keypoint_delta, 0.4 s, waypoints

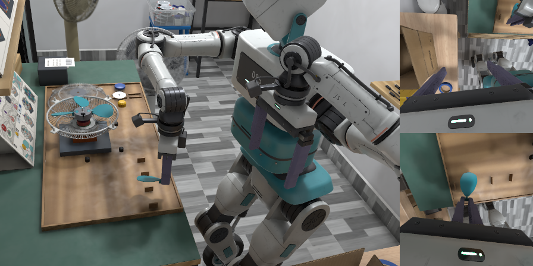R -15 779 864, -1 100 0, 2 0 100, 13. L 218 558 696, 0 100 0, -45 0 89, 128. Base. Camera 865, 6 58 81, 99 -10 0

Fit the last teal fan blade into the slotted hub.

R448473542487501518513501482 L500500500 B500500500
